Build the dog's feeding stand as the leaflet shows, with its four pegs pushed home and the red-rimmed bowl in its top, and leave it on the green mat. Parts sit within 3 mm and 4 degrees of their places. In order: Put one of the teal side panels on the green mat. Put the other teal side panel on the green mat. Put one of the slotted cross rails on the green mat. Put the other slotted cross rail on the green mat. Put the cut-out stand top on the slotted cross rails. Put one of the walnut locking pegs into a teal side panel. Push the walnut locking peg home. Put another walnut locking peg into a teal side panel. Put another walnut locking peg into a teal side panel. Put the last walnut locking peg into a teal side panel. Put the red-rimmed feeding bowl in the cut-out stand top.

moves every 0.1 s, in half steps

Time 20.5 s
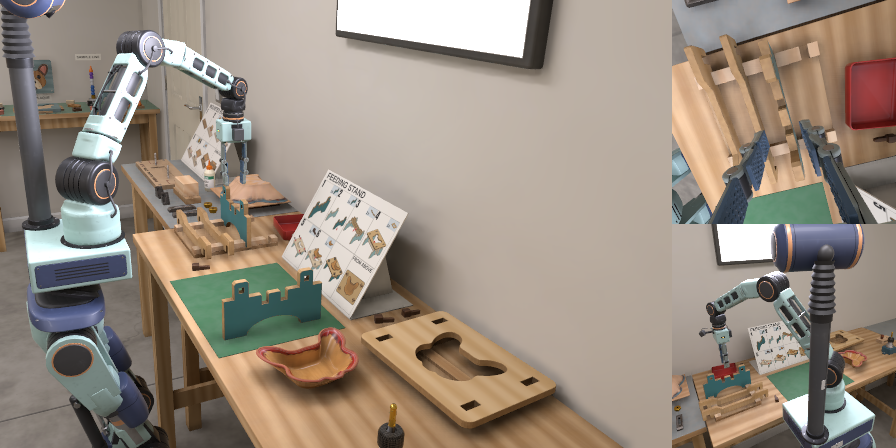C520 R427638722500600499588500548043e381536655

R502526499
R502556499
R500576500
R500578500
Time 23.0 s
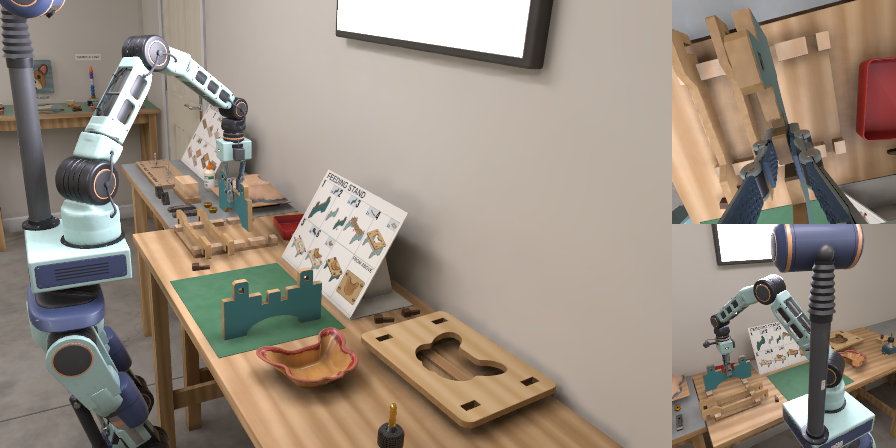C520 R428650720500600500585500553015e383538656

R510448421498458501500
R513476407498450501500
R512496403498446501500
R514508399498446501500
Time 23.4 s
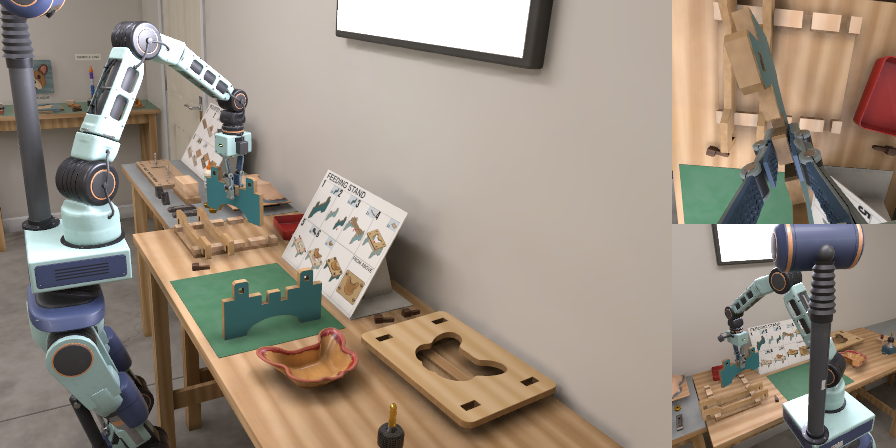C520 R430643701500600500561500579015e383529642

R514510399498446501500
R515510404499446498500
R513512405499446498500
R514510402497446500500
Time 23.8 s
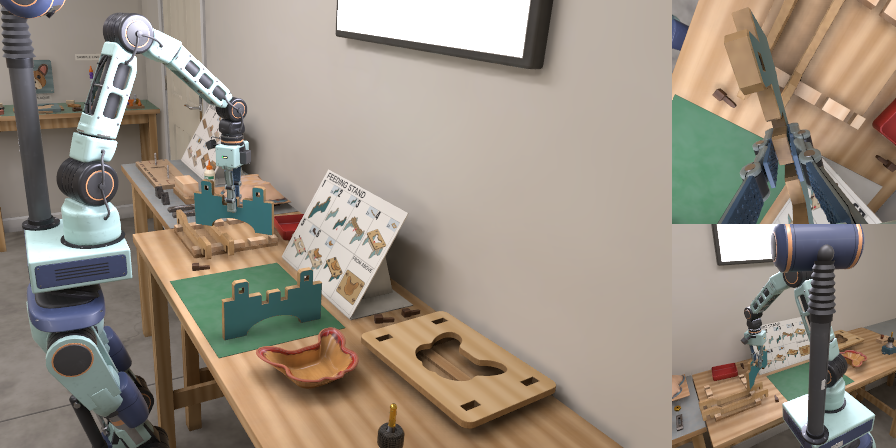C520 R433646682501600500528500596015e382525630

R514510402498446501500
R514512399498446501500
R512510400497446500500
R513510405497446500500
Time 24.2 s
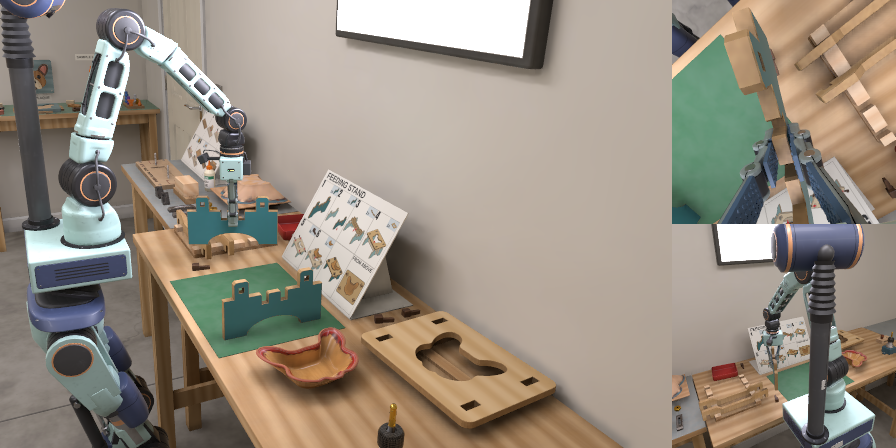C520 R436649661500600500488500599015e380522621

R512510410497450500500
R513508425497458500500
R509504444497468500500
R504502470498482501500
